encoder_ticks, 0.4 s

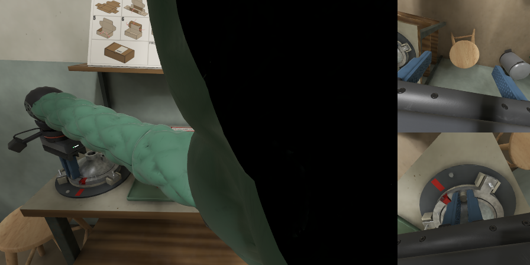R joints 37 8 -64 82 36 -93 84, 682 140 43, 0 0 -100, 41 91 0, 13. L joints 20 69 -30 124 68 -93 42, 571 438 296, 0 0 -100, 0 100 0, 110. Torso joints 930. Base. Camera 256 -224 401, 90 -1 -44, 1 -100 3
2468,2139,1320,2983,2456,990,3005,13,2273,2836,1701,3454,2827,989,2523,110,930,0,0,2048

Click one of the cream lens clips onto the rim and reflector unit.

2465,2140,1320,2983,2454,995,3005,0,2273,2838,1703,3456,2829,988,2525,110,929,0,0,2048
